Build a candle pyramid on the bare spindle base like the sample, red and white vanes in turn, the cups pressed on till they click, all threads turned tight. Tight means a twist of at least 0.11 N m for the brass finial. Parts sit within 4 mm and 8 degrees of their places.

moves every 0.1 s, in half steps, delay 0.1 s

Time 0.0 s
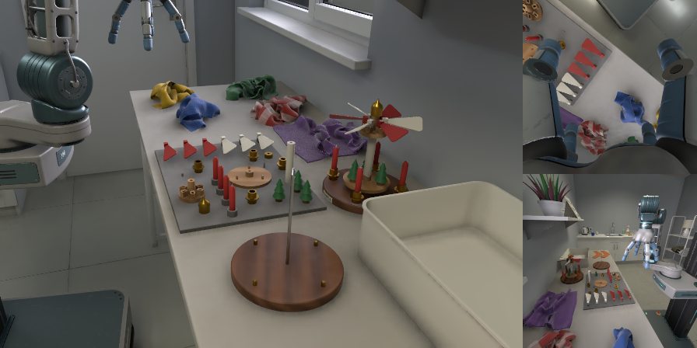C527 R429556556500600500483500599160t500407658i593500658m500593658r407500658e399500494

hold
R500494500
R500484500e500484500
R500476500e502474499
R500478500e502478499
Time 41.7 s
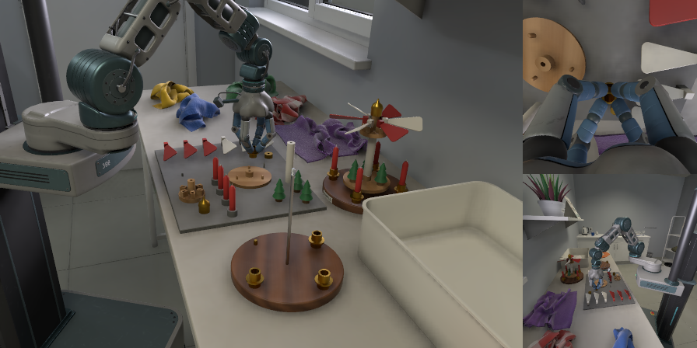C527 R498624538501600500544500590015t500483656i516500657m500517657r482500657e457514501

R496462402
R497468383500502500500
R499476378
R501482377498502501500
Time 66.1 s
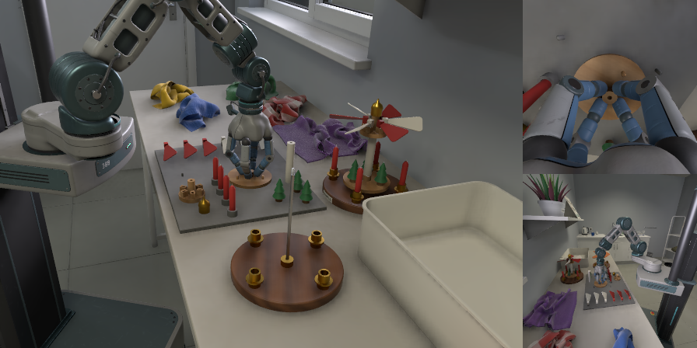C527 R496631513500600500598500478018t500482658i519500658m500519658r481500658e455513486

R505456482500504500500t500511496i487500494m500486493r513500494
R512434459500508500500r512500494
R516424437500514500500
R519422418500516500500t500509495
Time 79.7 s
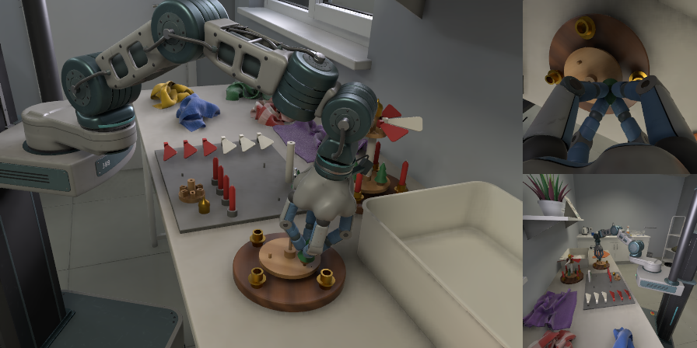C527 R523616411487598515492514401011t500484657i517500657m500515657r486500657e472531435

R497508505i490498495m502494497r506498497
R495506505i490498495m502494497r506498497
R493504506i490498495m502494497r506498497
R495504505i491498496m502495497r507498497
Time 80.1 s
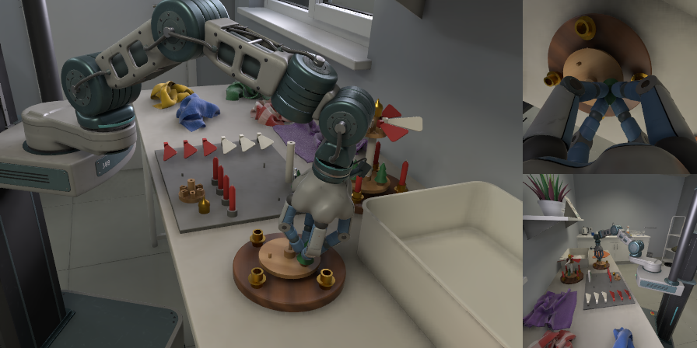C527 R522618412487598515492514401011t500484657i517500657m500515657r486500657e472529436

R495504504502504501500t500507497i490498496m502493497r508498496
R494504502502514501500i489498495m502492496r509498495
R489502499501524502500t500508496i488498494m502491496r511498495
R487500497501528502500i488498494m502491496r510498495
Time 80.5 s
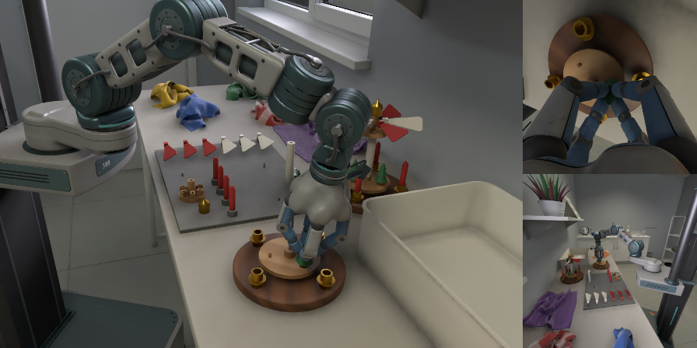C527 R521618412488598516482514403011t500484657i517500657m500515657r486500657e471529436

R489502497502526501500i488498494m502491496r510498495
R494502500502516501500i488498495m502491496r510498495
Ri488498495m502491496r510498495
Ri488498495m502491496r510498495
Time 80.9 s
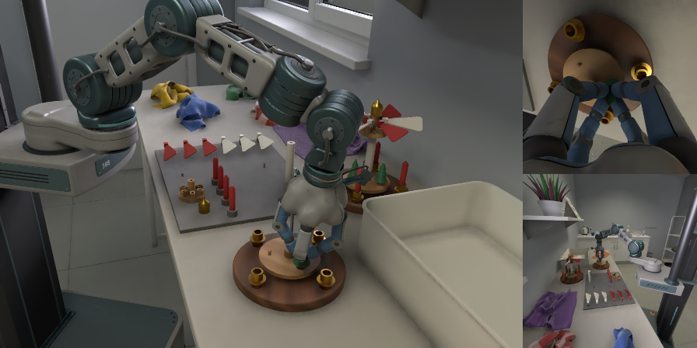C527 R520618411490598518470514406011t500484657i517500657m500514657r486500658e470528435

R497500503i488498494m502491496r510498495
Rt500506497i491498496m501494497r507498496
Rt500502499i498500499m500498499r502500499
R499500502t500499500i501500500m500501500r499500500
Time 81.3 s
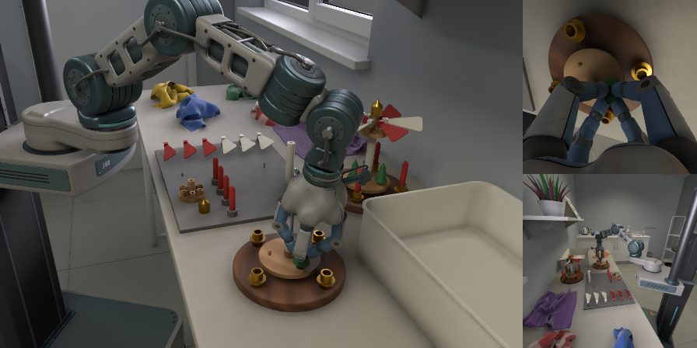C527 R520618411490598518470514406012t500484657i517500657m500515657r486500658e470528435

Rt500497500i503500500m500503500r497500500
R499500502t500495500i505500500m500506500r494500500
Rt500490500i511500500m500511500r487500499
Rt500492500i508500500r490500499
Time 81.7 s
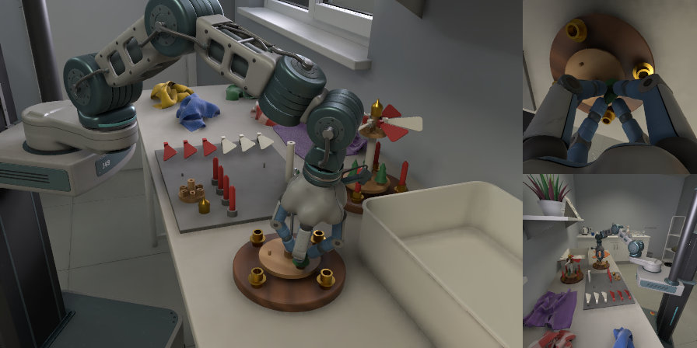C527 R520618411490598518470515406020t500480657i521500657m500519657r482500658e470528435

Rt500496500i504500501m500506501r494500500
R501492498
R504464493
R508438492499494498500
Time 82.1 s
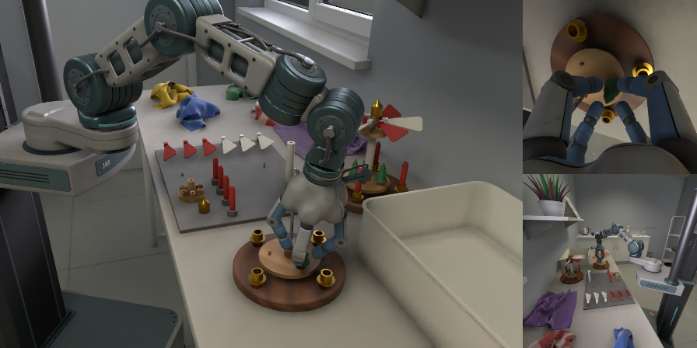C527 R520617411490598519470515406034t500474657i527500658m500527658r474500658e470528435

R519428501498470499500
R528434513498446499500
R534448524497434497500
R533458530497432497500
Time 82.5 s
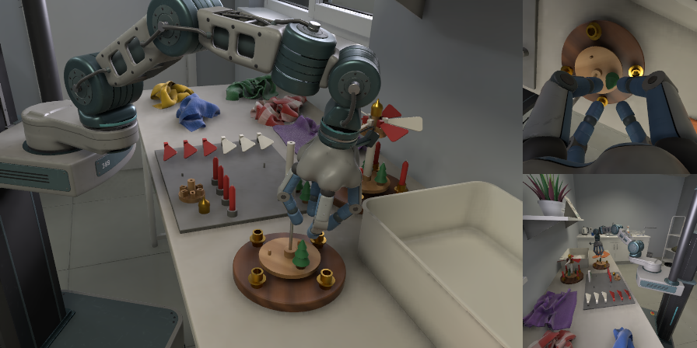C527 R525602412487598514497513401034t500474657i527500658m500527658r473500658e470528436

R534464540497432497500
R533470553497434497500
R532476576498438494500
R522484594498446492500
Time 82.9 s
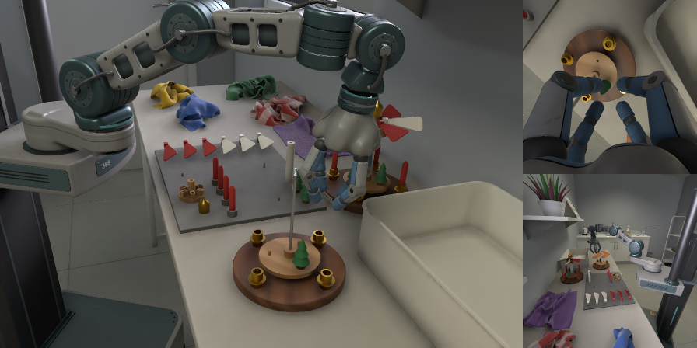C527 R532594422486599504546510412034t500474657i527500658m500527658r473500658e475531439

R503498607500460492500e487504514
R484514614502472493500e475514513
R470522618503478495500
R470530623503480495500
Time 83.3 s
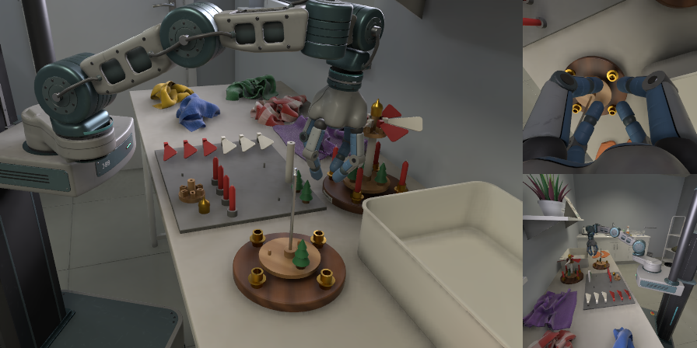C527 R532595445491600499570505428034t500474657i527500658m500527658r473500658e473534443

R470534623503480495500
R471536620503480495500
R477538620505482495500
R487542620505484495500
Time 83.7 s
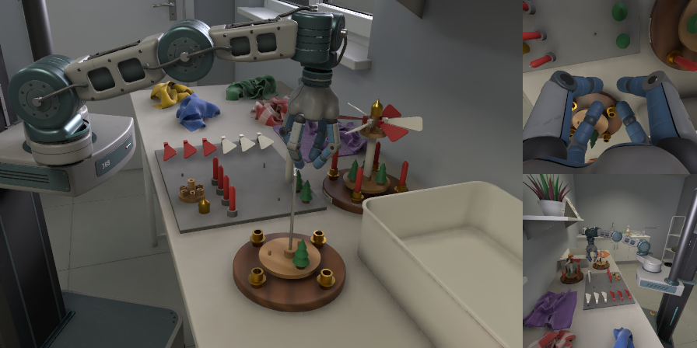C527 R526602471496600498580502440034t500474657i527500658m500527658r473500658e469542452

R496544611503486495500
R502546599503490495500
R505544569501494498500
R504540538502496499500
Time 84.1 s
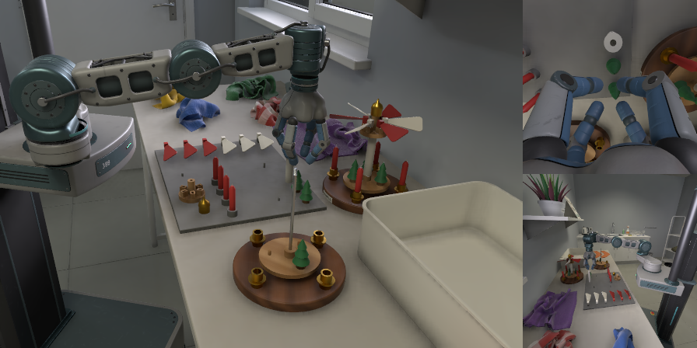C527 R525611494500600500586500448034t500474657i527500658m500527658r473500658e469553464

R504524515
hold
hold
hold
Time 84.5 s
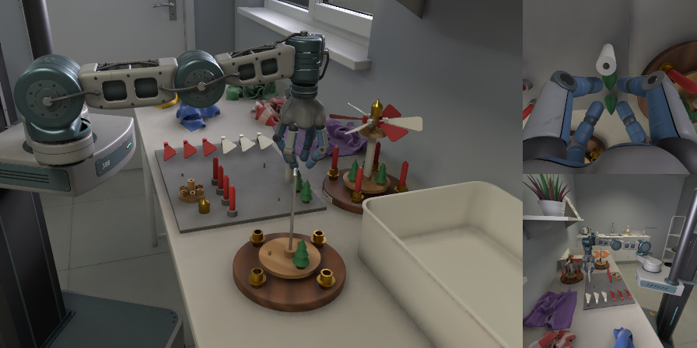C527 R526615497500600500586500449034t500474657i527500658m500527658r473500658e470559467

hold
Re481500499
hold
Re478502502
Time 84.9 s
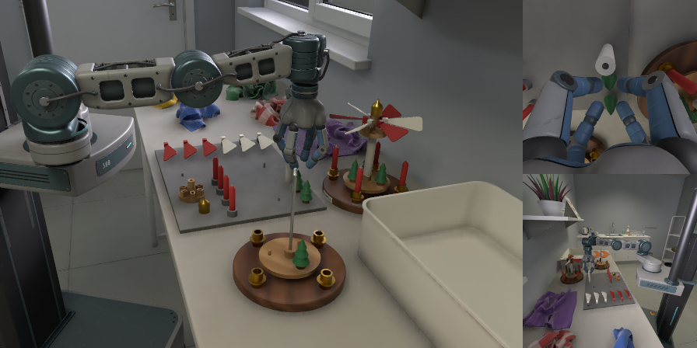C527 R526615497500600501586501449034t500474657i527500658m500527658r473500658e468559466

Re476504504
Re478500504
Re477502508
Re480504510
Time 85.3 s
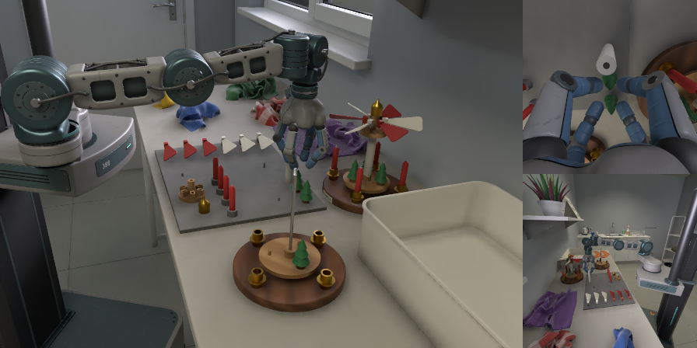C527 R526615497499600501586501449034t500474657i527500658m500527658r473500658e464558467

Re480506512
Re477504515
Re472502518
Re469502523
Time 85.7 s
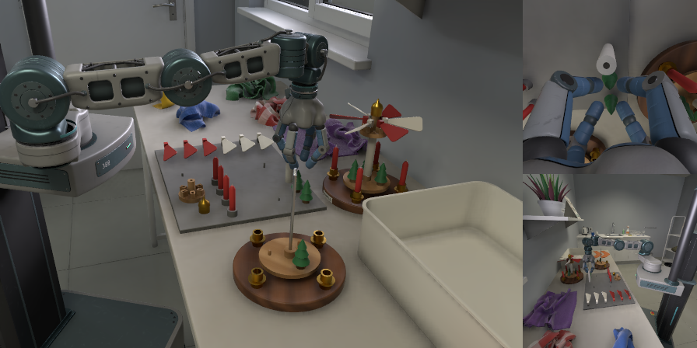C527 R526615497500600500586500449034t500474657i527500658m500527658r473500658e464559467

Re464498529
Re480502512
Re480502512
Re477502515
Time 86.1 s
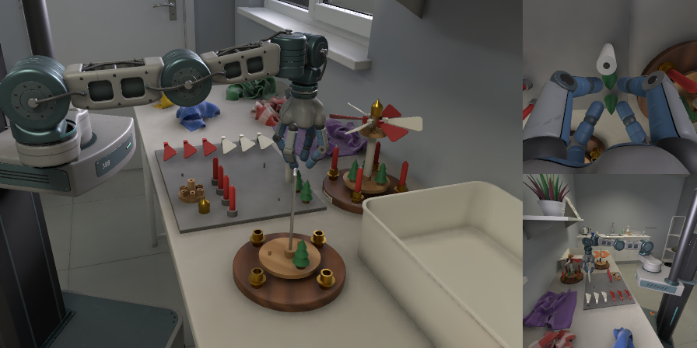C527 R526615497500600500586500449034t500474657i527500658m500527658r473500658e464559467

Re476502517
R500508500e474508520
R500530500
R496546499
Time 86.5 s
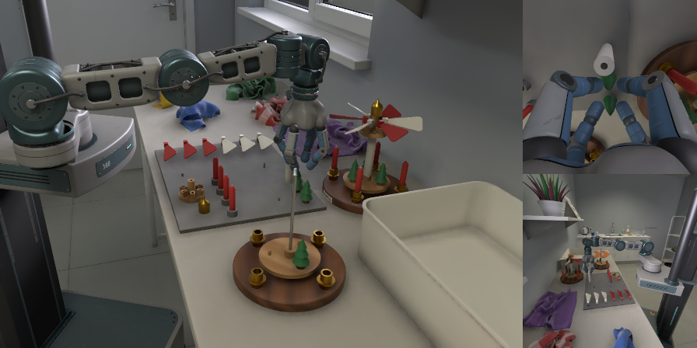C527 R526617497499600501586501449034t500474657i527500658m500527658r473500658e462559469

R499548498
R500538500
R499518502
Re488426518
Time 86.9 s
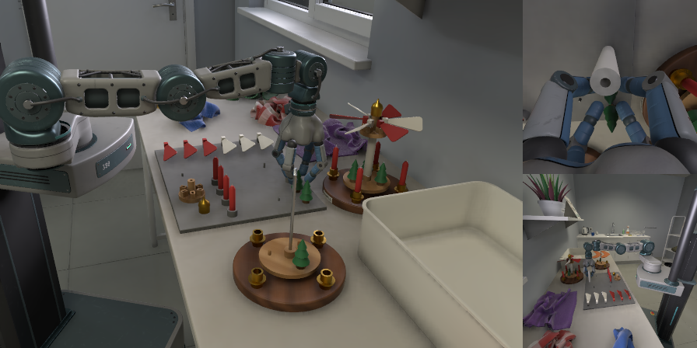C527 R526626497500600501586501449034t500474657i527500658m500527658r473500658e460568470

Re488418518
R500500500e488418516
Re488416516
Re488416516
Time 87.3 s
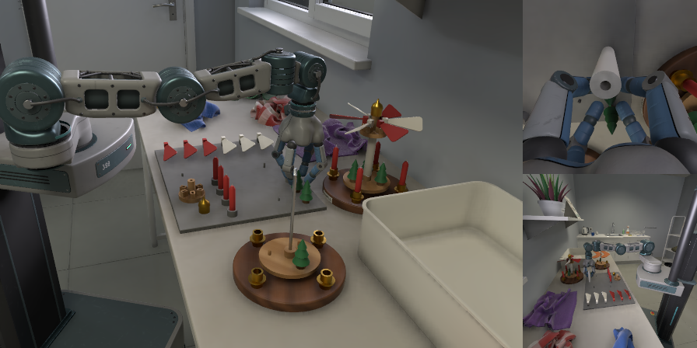C527 R526626497500600501586500449034t500474657i527500658m500527658r473500658e460568470

Re488416516
R500500500
hold
Rt500505500i494500500m500494500r505500500
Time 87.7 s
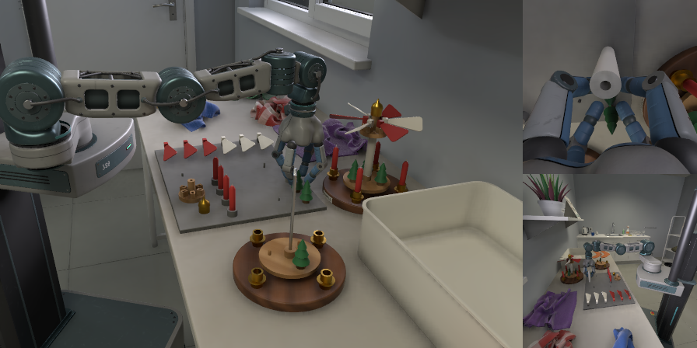C527 R526626497500600501586500449034t500474657i527500658m500527658r473500658e460568470

hold
Rt500505500i494500500m500494500r506500500
R500502500t500505500i494500500m500494500r506500500
Rt500505500i494500500m500494500r506500500e494480502
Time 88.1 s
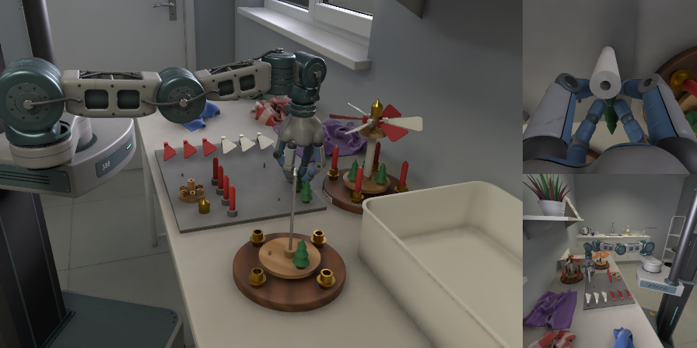C527 R526626497500600501586500449023t500479657i521500658m500521658r479500658e460568470

Rt500505500i494500500m500494500r506500500e494476502
Rt500505500i494500500m500494500r506500500e493474504
Rt500501500i498500499m500498499r502500499e493472504
Rt500503498i493500496m500493496r506500496e493474504
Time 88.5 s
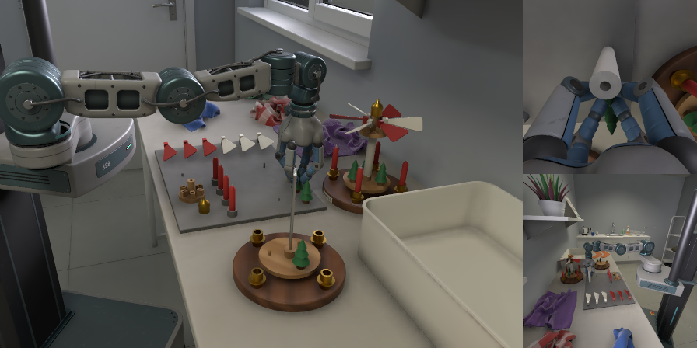C527 R526626497500600501586500449013t500484658i516500659m500516659r484500659e460568470

Rt500506496i489500493m500489493r511500494e493474504
Rt500508496i487500493m500487493r513500493e493474504
Re493472504
Re493472504
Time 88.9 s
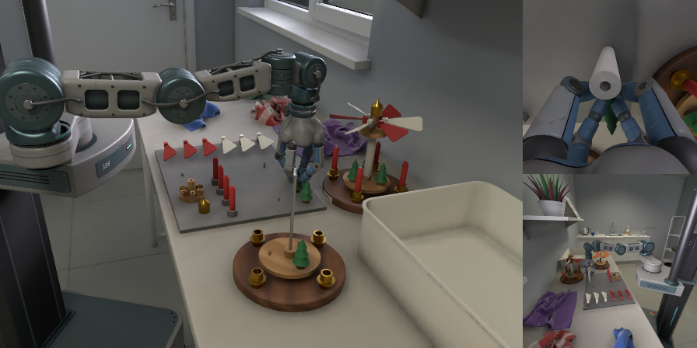C527 R526626497500600501586500449011t500485657i514500657m500514657r485500657e460569470

R500494500
R499478498502500501500
R493462490504502501500
R477450461511506503500
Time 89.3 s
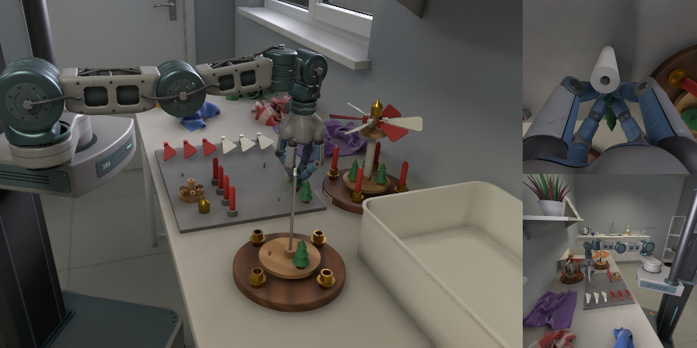C527 R526622496499600502586501449011t500485657i514500657m500514657r485500657e459561468

R460450432516510504500
R449460404515514502500e446428424
R445470391512516497500e428468427
R447478384507518496500
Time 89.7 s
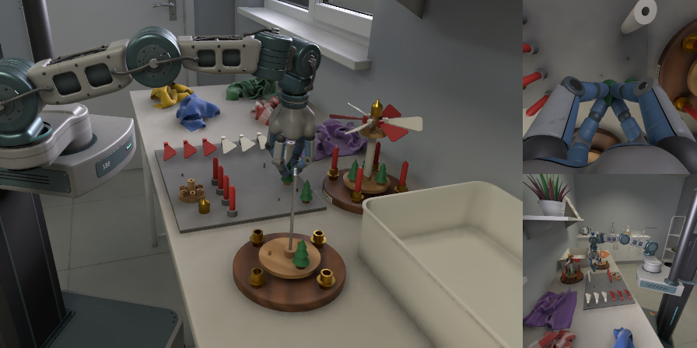C527 R517614481499599511582507443011t500485657i514500657m500514657r485500657e452547458

R448480381503518495500
R450484381500516494500
R453482382498516492500
R455484382493516490500e432526471
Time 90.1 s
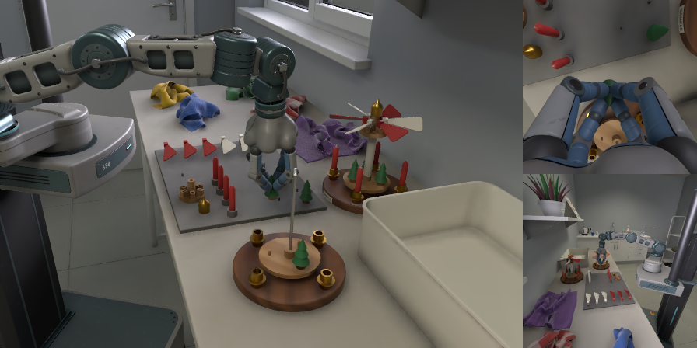C527 R507610455506599512574503433011t500485657i514500657m500514657r485500657e435544446

R463488382490516488500
R478494384490512486500
R495502393488506487500
R509518421489500491500e493548483
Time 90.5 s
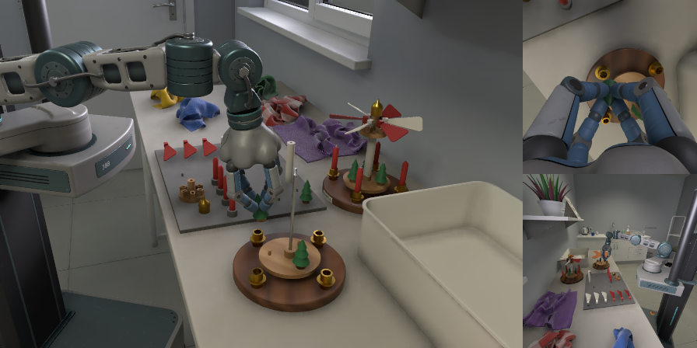C527 R501608427518598503567490426011t500485657i514500657m500514657r485500657e421554438

R516526452492498494500e503532495
R511516480e506520498
Re501514502
hold
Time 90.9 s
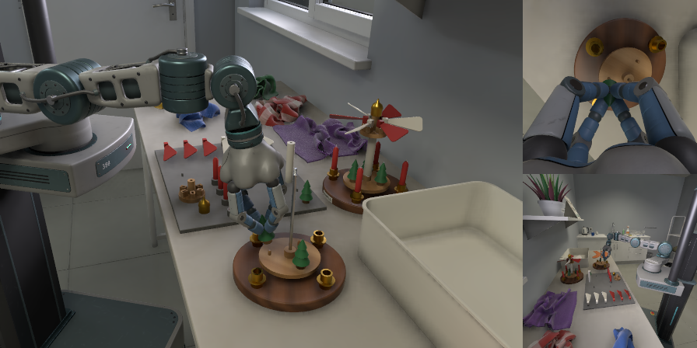C527 R503611420521598501567486427011t500485657i514500657m500514657r485500657e421557437

R502500501
R502500501t500507496i489499495m499489495r512499494
R502504501
R504512501
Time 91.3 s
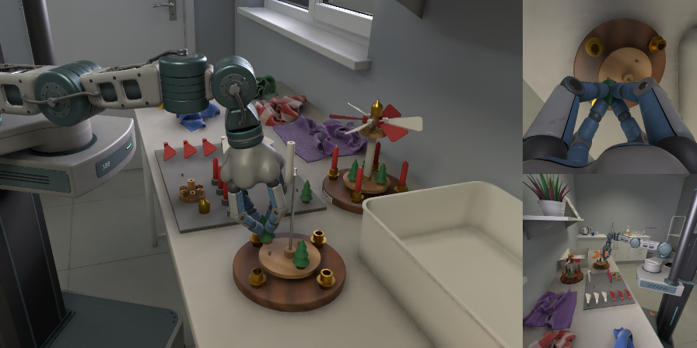C527 R503611421521598500567486427011t500485657i514500657m500515657r485500657e421558437

R506520500e503508503
R504520499e498506507
R502516499
R502512501
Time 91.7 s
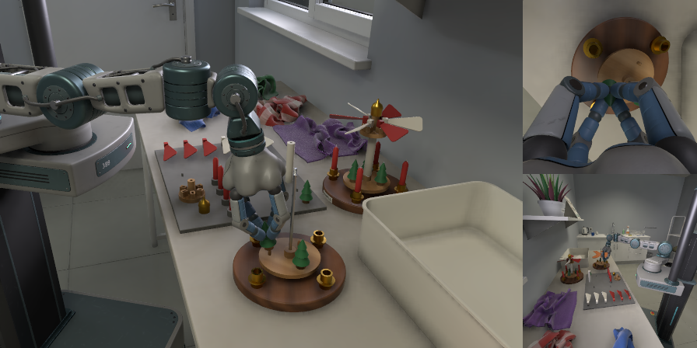C527 R504615421521598500567486427011t500485656i515500657m500515658r485500657e422560438

R502512501
R502508501
R504506501
R508506498
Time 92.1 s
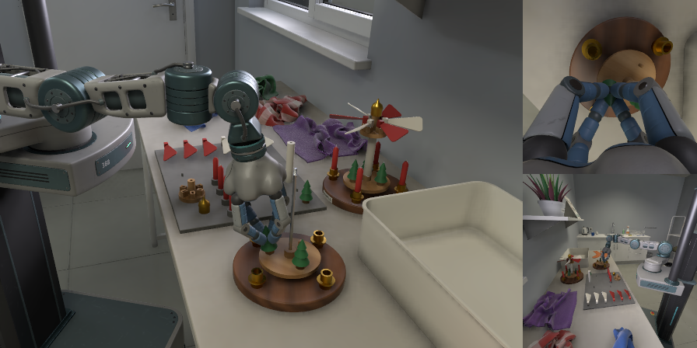C527 R504617421521598500567486427011t500485656i515500657m500515658r485500657e422561438

R508506498
R506504500i488499493m499488493r511499494
R504502501
hold
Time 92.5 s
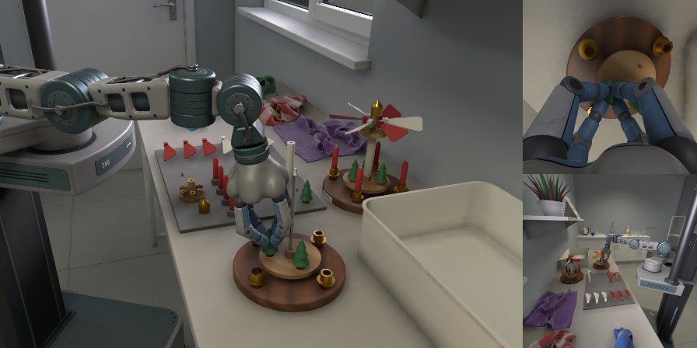C527 R505618421520598500567486427011t500486656i515500658m500515658r485500656e423562438

hold
Rt500505498i489499494m499488494r509499496
Rt500502499i495500497m500495497r504500498e499498504
Rt500499500i501500500m500501500r499500500
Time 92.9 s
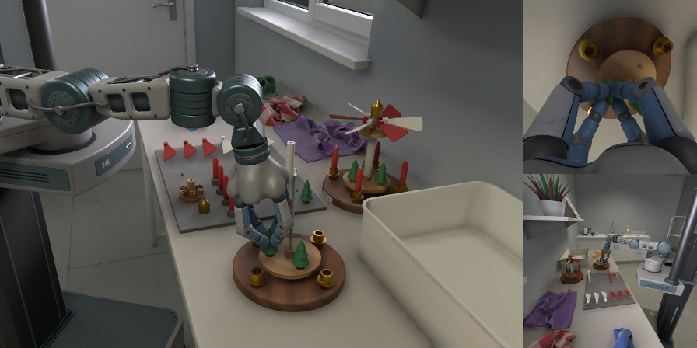C527 R505618421520598500567486427011t500485656i515500658m500515658r485500656e423562438

R502498499t500498500i502500500m500503500r497500500
Rt500496500i504500500m500504500r496500500
Rt500490500i510500499m500510499r490500500
Rt500490501
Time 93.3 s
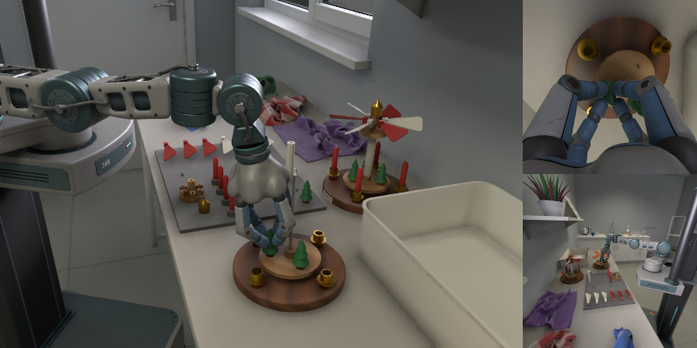C527 R506618421521598500567486427022t500480656i520500658m500521658r480500657e423561438

Rt500494501i506500500m500506500r494500501
R500496500
R494470502
R487446504r499500500
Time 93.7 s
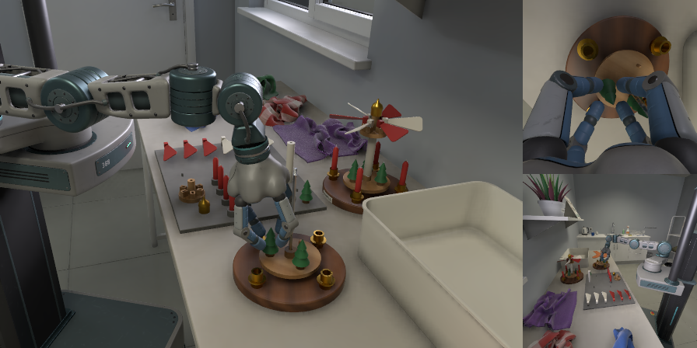C527 R506617421521598500567486427034t500474657i526500657m500526657r474500657e423561438

R477446523499506502500e484452525
R475462544499510504500
R483478573500508506500
R496490590501506510500e503480557
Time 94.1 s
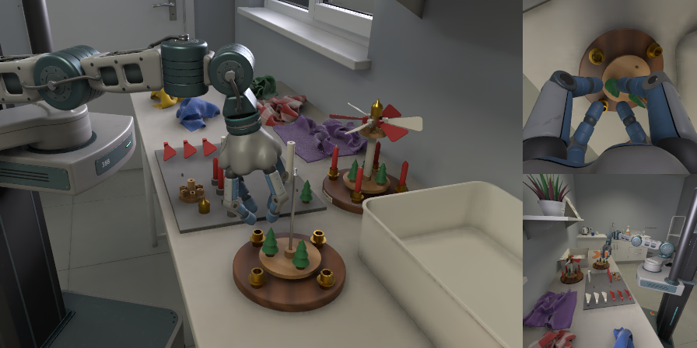C527 R501607430518598499563487424034t500474657i526500658m500527658r473500657e419553446

R525498605501498512500e533476545
R550504615501488512500e562478530
R567508614501482512500e583492523
R575504612501480510500e598490523
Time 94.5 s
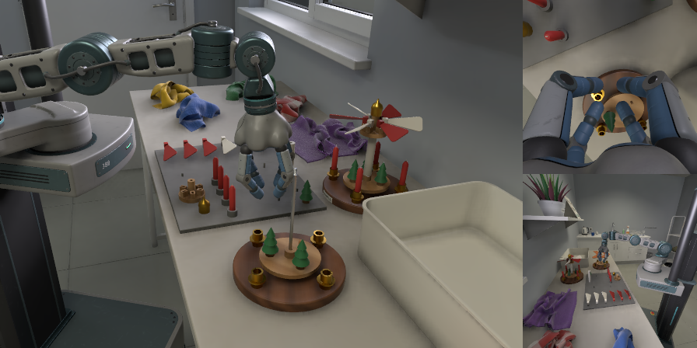C527 R508607450511599500568493427034t500474657i526500658m500527658r473500657e426549452

R577512614499480511500e604494531
R578512611499480511500
R570520601498482509500
R558522583499484504500
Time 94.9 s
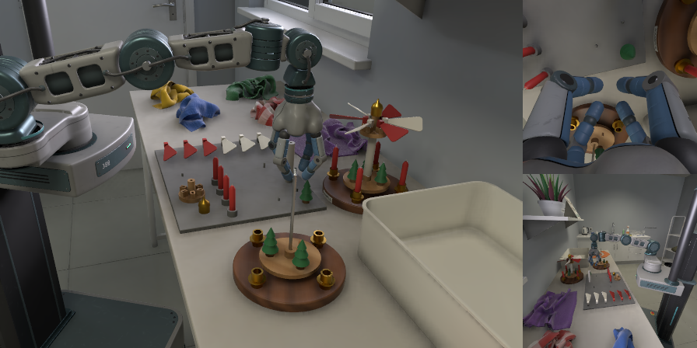C527 R525610476501600501579499438034t500474657i526500658m500527658r473500657e454548461

R536528554501490502500
R518526526500496500500
R505516509500498500500
hold
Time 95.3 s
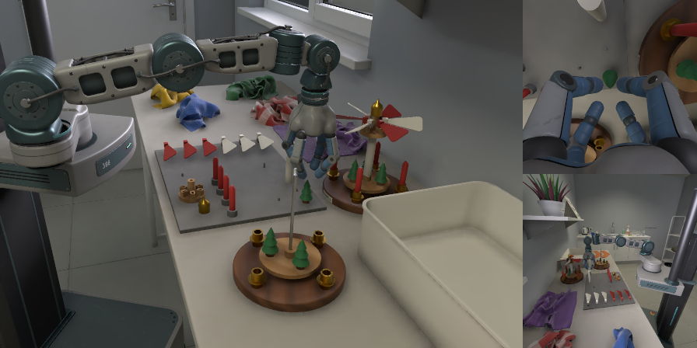C527 R530615484500600500581501442034t500474657i526500658m500527658r473500657e461551465

hold
hold
R499524498
R500550500
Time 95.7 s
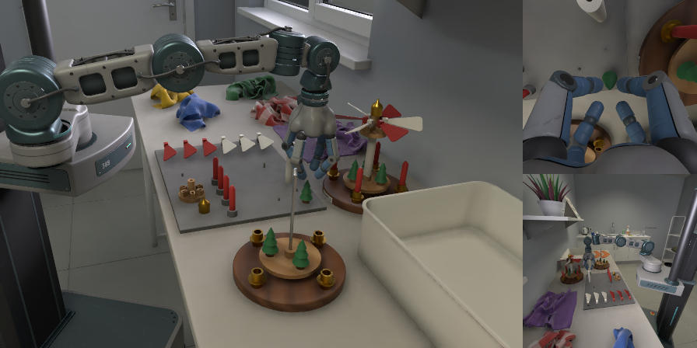C527 R530616484500600500582500442034t500474657i526500658m500527658r473500657e461551465

R500554500
R500540500499500498500
R500520500
hold
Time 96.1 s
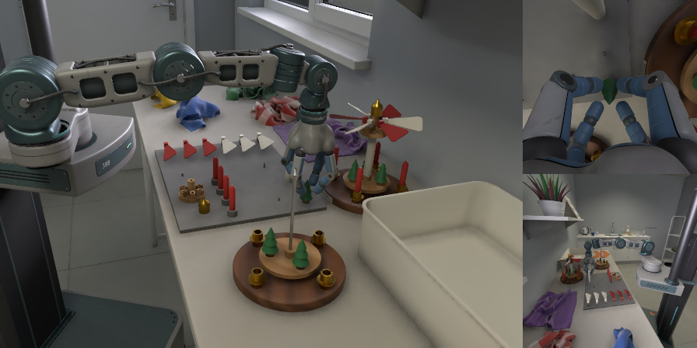C527 R530626484500600500582500442034t500474657i526500658m500527658r473500657e461555465

hold
R500502500t500504500i495500500m500495500r505500500
hold
Rt500504500i495500500m500495500r505500500
